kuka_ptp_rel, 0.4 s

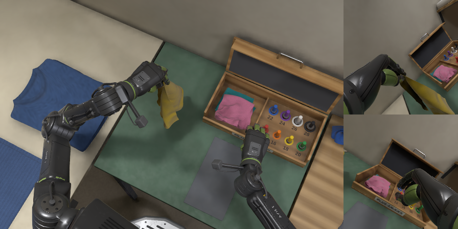R joints 54 52 -66 118 15 -56 72, 548 -152 1005, 42 19 -89, 90 8 44, 16, tips 16 32 123, 21 62 124, 4 65 125, -13 65 122, -28 67 110. L joints 58 34 -28 121 41 -87 31, 533 138 1196, 43 -15 -89, -84 30 -45, 0, tips 14 -42 124, 22 -50 126, 3 -49 126, -13 -46 122, -28 -49 109. Torso joints 473. Base. Camera 84 -174 2371, 29 19 -94, 45 -89 -4

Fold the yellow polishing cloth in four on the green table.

R: PTP_REL {A1 -1.89, A2 -0.56, A3 2.67, A4 0.59, A5 4.08, A6 1.39, A7 5.17}
R: GRIP(9.1)
R: SET_thumb({thumb_x 0.1, thumb_y 0.9, thumb_z -0.2})
R: SET_index({index_x 0.0, index_y -0.3, index_z 0.0})
R: SET_middle({middle_x 0.0, middle_y -1.2, middle_z -0.1})
L: PTP_REL {A1 -1.13, A2 1.53, A3 2.52, A4 -2.40, A5 7.46, A6 4.62, A7 -6.76}
